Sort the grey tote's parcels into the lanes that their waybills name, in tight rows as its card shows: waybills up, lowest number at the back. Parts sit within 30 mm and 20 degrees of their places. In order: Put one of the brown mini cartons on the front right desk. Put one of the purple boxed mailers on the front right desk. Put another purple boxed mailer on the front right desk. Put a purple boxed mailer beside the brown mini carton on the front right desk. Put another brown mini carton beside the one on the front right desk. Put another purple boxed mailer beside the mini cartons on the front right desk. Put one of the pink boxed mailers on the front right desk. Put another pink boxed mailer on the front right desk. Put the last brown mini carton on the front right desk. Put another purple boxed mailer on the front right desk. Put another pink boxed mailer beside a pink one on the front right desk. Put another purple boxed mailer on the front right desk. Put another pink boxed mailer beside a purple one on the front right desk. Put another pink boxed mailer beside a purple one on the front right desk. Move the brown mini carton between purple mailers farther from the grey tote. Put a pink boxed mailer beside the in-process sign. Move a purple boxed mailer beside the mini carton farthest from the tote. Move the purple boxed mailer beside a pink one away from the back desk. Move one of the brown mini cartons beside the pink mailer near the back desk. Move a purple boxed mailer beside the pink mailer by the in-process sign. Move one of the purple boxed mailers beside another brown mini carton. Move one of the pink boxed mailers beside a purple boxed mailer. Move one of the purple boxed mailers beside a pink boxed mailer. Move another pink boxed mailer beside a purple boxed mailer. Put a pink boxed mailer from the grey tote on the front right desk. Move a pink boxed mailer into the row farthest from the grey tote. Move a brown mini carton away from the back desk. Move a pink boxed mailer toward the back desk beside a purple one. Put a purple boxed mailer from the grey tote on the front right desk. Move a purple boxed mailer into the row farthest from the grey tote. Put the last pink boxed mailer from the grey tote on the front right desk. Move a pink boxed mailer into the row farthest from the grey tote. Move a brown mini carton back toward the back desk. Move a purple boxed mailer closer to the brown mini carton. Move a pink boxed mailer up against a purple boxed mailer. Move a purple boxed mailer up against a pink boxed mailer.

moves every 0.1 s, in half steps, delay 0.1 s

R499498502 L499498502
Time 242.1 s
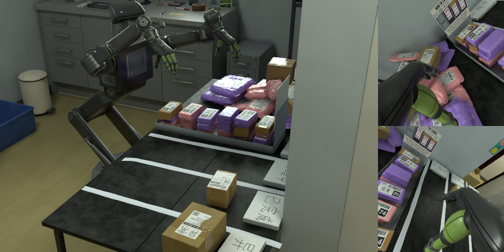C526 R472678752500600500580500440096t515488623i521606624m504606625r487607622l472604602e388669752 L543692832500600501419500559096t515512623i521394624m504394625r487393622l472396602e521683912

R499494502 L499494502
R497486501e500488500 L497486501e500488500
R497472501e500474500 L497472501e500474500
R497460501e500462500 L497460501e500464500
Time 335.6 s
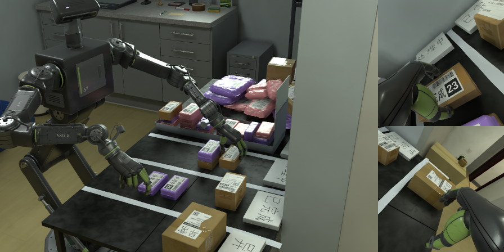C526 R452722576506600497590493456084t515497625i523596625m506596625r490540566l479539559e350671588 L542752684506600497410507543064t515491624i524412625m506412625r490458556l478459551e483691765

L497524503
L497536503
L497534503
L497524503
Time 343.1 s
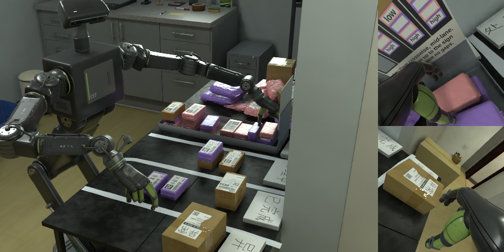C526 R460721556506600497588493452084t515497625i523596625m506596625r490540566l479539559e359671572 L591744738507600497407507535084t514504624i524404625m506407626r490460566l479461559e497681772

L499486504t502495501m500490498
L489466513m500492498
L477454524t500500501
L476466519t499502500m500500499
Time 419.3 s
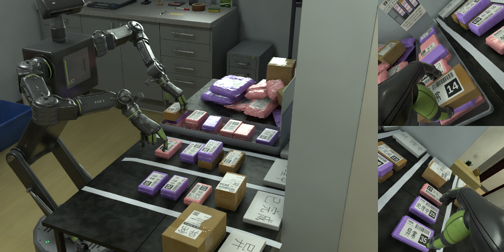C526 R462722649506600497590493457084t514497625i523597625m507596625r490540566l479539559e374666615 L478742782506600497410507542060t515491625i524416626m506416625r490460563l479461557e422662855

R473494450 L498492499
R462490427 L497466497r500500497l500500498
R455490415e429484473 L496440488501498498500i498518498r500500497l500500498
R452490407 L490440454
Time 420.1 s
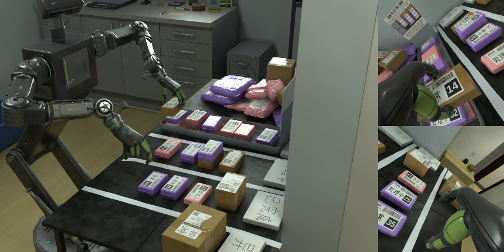C526 R447720617506600497590493457084t514497625i523597625m507596625r490540566l479539559e346663607 L475730764507600497409507542060t515491624i524416625m506416625r490460558l479460552e438659845

R452502407e442494497 L482494388
R451504409e448490499 L481498390
R454504412501502498500 L481500390r500499499l500499499
R461504423 L483504390
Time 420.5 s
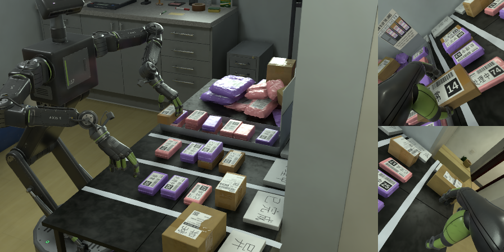C526 R436721594506600497590493457084t514497625i523597625m507596625r490540566l479539559e335662607 L472730737506600497410507542060t515491624i524416625m506416625r490459557l478459551e457658821

R470502441 L482506392
R481500468 L482508392r500498499
L482508392
R499496502 L482510392e515514384
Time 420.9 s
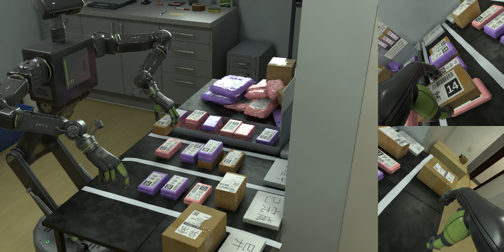C526 R432722585506600498590493456084t514497625i523597625m507596625r490540566l479539559e331662607 L468732713506600498410506542060t515491624i524416625m506416625r490457556l478458551e465662795

L482510392498502499500e504514385
L483510395e494520390
L483512395e486520394
L483514395e478522397
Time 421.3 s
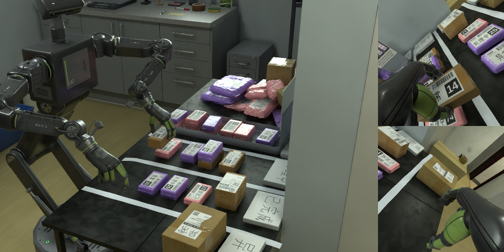C526 R432722585506600498590493456084t514497625i523597625m507596625r490540566l479539559e331662607 L465735689506600498410507543060t515491624i524416625m506416625r490457555l478458551e464666771

L483514395e470520397
L483516395e463522400
L485516395e455524404
L485516397e447536410
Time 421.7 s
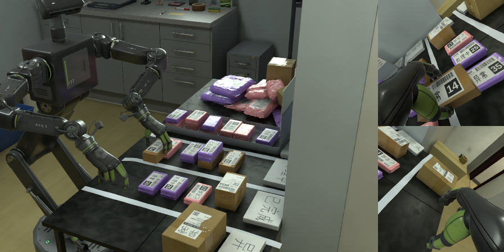C526 R432722585506600498590493456084t514497625i523597625m507596625r490540566l479539559e332662607 L462739668506600498410506543060t515491624i524416625m506416625r490457555l478458551e457671749

L486516400e437554419
L488524420e436564435
L493528447e444558453
L498520474e466536476
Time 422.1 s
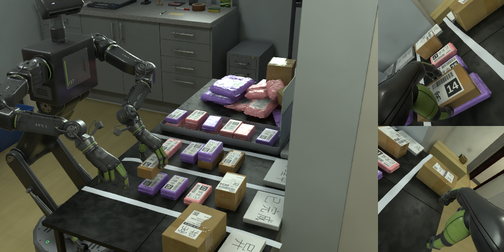C526 R432722585506600498590493456084t514497625i523597625m507596625r490540566l479539559e332662607 L459744648506600498410506543060t515491624i524416625m506416625r490457555l478458551e444682735

hold
hold
hold
hold
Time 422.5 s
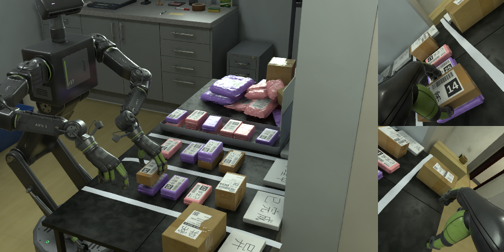C526 R432722585506600498590493456084t514497625i523597625m507596625r490540566l479539559e332662607 L459746646507600497410507543060t515491624i524416625m506416625r490457555l478458551e443684734

hold
L499514504e490518499
L498532506e483534500
L495538507e482532498
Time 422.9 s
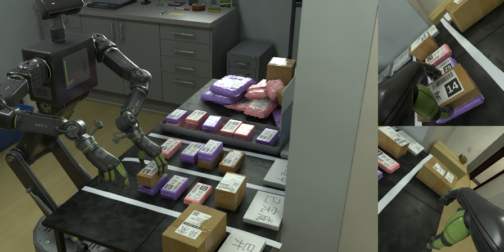C526 R432722585506600498590493456084t514497625i523597625m507596625r490540566l479539559e332662607 L459750646506600497410507543060t515491624i524416625m506416625r490457555l478458551e441687735

L496530505500500500500e484520497
L498518506
L498518506
hold
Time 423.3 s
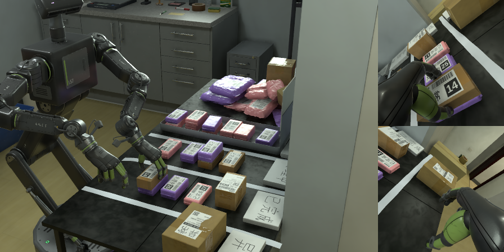C526 R432722586506600497590493456084t514497625i523597625m507596625r490540566l479539559e332662607 L459751646507600496410508543060t515491624i523416625m506416625r490457555l478458551e440689734

hold
L498508506t502474497i499513499m500512498
L498500506t500491500i500504500m500504500
L498500506502500501500t500501500i500499500m500499500
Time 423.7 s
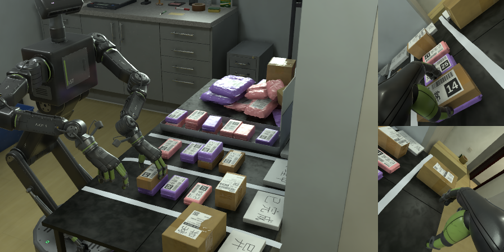C526 R432722585506600498590493456084t514497625i523597625m507596625r490540566l479539559e332662607 L459751646506600497410507543061t515492624i523416625m506416625r490457555l478458551e440689734

L499496508t500503500i500497500m500497500
L505482521t500504500i500495500m500495500
L518466540t500513499i500487500m500486500r500502504l500502504
L535464565t500511500i500489500m500489500l500501503
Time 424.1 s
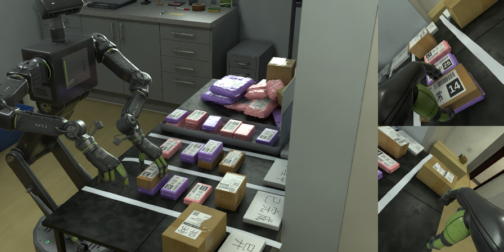C526 R432722585506600498590493456084t514497625i523597625m507596625r490540566l479539559e332662607 L460748650506600498410507543074t515498624i524409625m506409625r490457556l478459551e445688739

L546476586500498500500t500506500i500495500m500495500r500502507l501502506e557490579
L551484596l501500503e555488587
L551484596499498502500t500498500r500500502l500500503e548488588
L551482596500498500500r500500502l500500502e539488590
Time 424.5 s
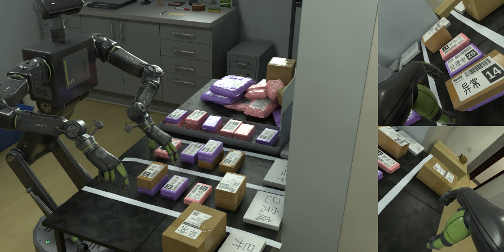C526 R432722585506600498590493456084t514497625i523597625m507596625r490540566l479539559e332662607 L471744669506600497409507542085t515504624i524404625m506404625r490459563l478460557e456686758

L550484595500498500500r500500502e531490589
L549484597500496500500e526484589
L551484598r500500502l501500501
L551484596
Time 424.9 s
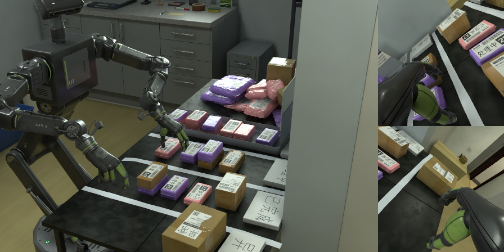C526 R432722585506600498590493456084t514497625i523597625m507596625r490540566l479539559e331662607 L483740692507600497409507540084t515503624i524404625m506404625r490459565l479460559e462683778

L551484596502498501500r500501501l500500501
L551486598e502478587
L551488596500498500500e496476585
L551490598500496500500e490478583
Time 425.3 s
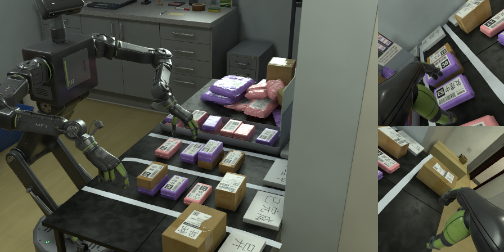C526 R432722585506600498590493456084t514497625i523597625m507596625r490540566l479539559e331662607 L494738713506600498408507538084t515503624i524404625m506404625r490460566l478460559e462678798

L551492598e485482580
L551494598500498500500e482480576
L553494599500498500500
L553494599500498500500
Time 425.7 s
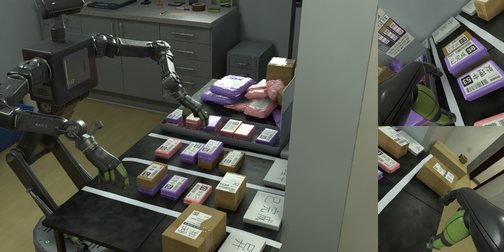C526 R432722585506600498590493456084t514497625i523597625m507596625r490540566l479539559e332662607 L506737734506600498407507537084t515503624i524404625m506404625r490460566l478460559e458674815

L551494598500498500500
L551498598500496500500
L551498598
L551498596500498500500e478482539
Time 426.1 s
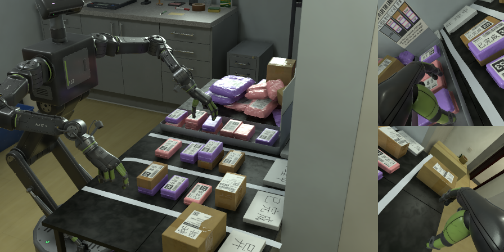C526 R432722585506600498590493456084t514497625i523597625m507596625r490540566l479539559e332662607 L515737752506600498407506535084t515503624i524404625m506404625r490460566l478460559e452671827

L548500593500498500500e480482533
L539510577e486492521
L526518553
L514514528501498498500
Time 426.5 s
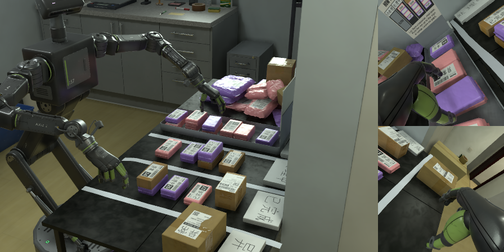C526 R432722586506600497590493456084t514497625i523597625m507596625r490540566l479539559e332662607 L525739769506600498406506534084t515503624i524404625m506404625r490460566l478460559e449669832

L503504510
hold
L497498501500500500500
L497498501
hold
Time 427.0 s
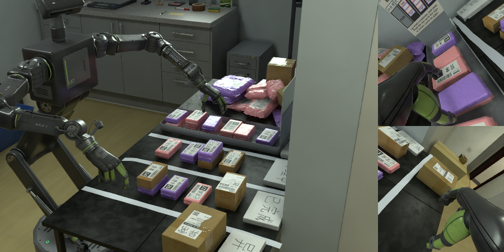C526 R432722586506600497590493456084t514497625i523597625m507596625r490540566l479539559e332662607 L525740769506600498406507534084t515503624i524404625m506404625r490460566l478460559e449669832

L498498499
hold
hold
L498498499
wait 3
L492510480
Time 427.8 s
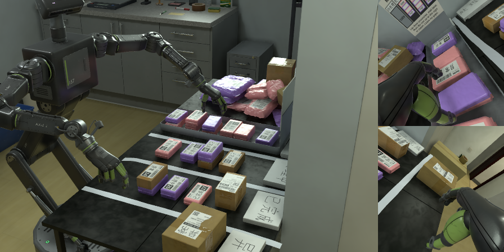C526 R432722586506600497590493456084t514497625i523597625m507596625r490540566l479539559e332662607 L525740769506600498406507534084t515503624i524404625m506404625r490460566l478460559e449670832

L487524459
L484536454500502500500
L487544464
L492548480
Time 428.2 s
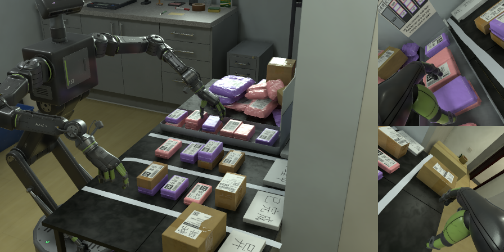C526 R432722585506600498590493456084t514497625i523597625m507596625r490540566l479539559e332662607 L522747761506600498406506534084t515503624i524404625m506404625r490460566l478460559e452674827

L496542494
L497524501
hold
hold
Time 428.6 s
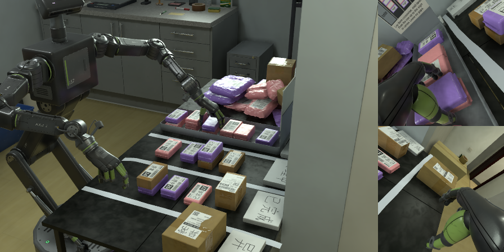C526 R432722585506600497590493456084t514497625i523597625m507596625r490540566l479539559e332662607 L522753760506600498406507534084t515503624i524404625m506404625r490460566l478460559e452677825

hold
hold
L499498504
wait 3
Rt501493499i500506500m500507500 Lt500494500i500505500m500505500
hold
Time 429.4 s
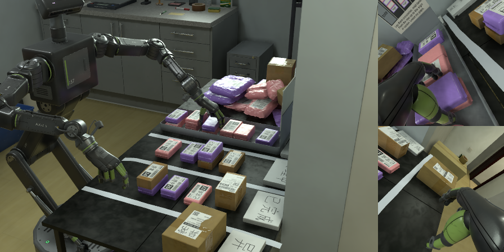C526 R432722585506600497590493456085t514497625i523597625m507597625r490540566l479539559e332662607 L522753760506600498406507534084t515503624i524404625m506404625r490460566l478460559e452677826

Lt500494500i500505500m500505500
Rt500499500 Lt500494500i500505500m500505500
Lt500494500i500505500m500505500
Lt500494500i500505500m500505500
